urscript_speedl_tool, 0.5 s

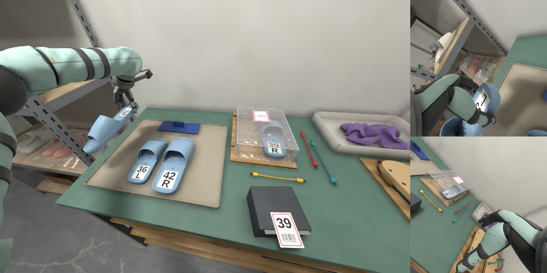R 433 162 57, 0 100 0, 19 0 98, 81, tips 13 -10 103, 18 89 104, 3 90 105. L -330 281 496, 0 99 -13, 91 -5 -40, 48, tips 13 -6 105, 18 -66 105, 3 -67 106. Base. Head 11 30. Camera 1298, -3 67 74, 100 4 0

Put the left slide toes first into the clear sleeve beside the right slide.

speedl(in_tool([0.000, -0.001, 0.000, 0.00, 0.00, 0.00]), a=5) # right
rq_move(0) # right
set_thumb([0.000, 0.000, 0.000]) # right
set_index([0.000, 0.000, 0.000]) # right
set_middle([0.000, 0.000, 0.000]) # right
speedl(in_tool([-0.120, 0.127, -0.068, -0.32, -0.27, 0.95]), a=5) # left
rq_move(149) # left
set_thumb([0.000, 0.000, 0.000]) # left
set_index([0.000, 0.000, 0.000]) # left
set_middle([0.000, 0.000, 0.000]) # left
set_base([0.000, 0.000, 0.000])
set_head([0.00, 0.00])
